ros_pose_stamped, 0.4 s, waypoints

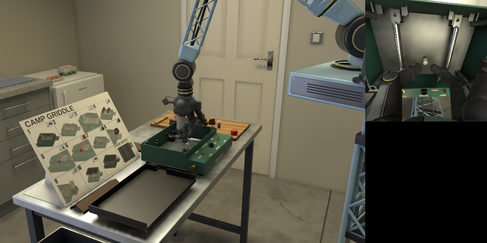R 559 319 91, 2 -7 -100, 35 -93 7, 19, tips 0 -22 176, 30 123 158, 0 20 178, -30 121 160. Base. Camera -404 1228 611, 70 -64 -33, -68 -74 -1
pose: {position: {x: 0.5587, y: 0.3193, z: 0.0914}, orientation: {x: 0.983, y: 0.177, z: 0.004, w: 0.036}}
gripper: {position: 0.0193}
thumb: {thumb_x: 0.0000, thumb_y: -0.0225, thumb_z: 0.1759}
index: {index_x: 0.0303, index_y: 0.1233, index_z: 0.1579}
middle: {middle_x: 0.0000, middle_y: 0.0202, middle_z: 0.1780}
ring: {ring_x: -0.0303, ring_y: 0.1215, ring_z: 0.1599}
base: {forward: 0.0000, left: 0.0000, turn_left: 0.000}

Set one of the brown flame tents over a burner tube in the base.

pose: {position: {x: 0.5586, y: 0.3221, z: 0.1114}, orientation: {x: 0.982, y: 0.186, z: 0.012, w: 0.027}}
gripper: {position: 0.0196}
thumb: {thumb_x: 0.0000, thumb_y: -0.0226, thumb_z: 0.1762}
index: {index_x: 0.0303, index_y: 0.1247, index_z: 0.1566}
middle: {middle_x: 0.0000, middle_y: 0.0198, middle_z: 0.1772}
ring: {ring_x: -0.0303, ring_y: 0.1255, ring_z: 0.1559}
base: {forward: -0.0002, left: 0.0000, turn_left: 0.000}
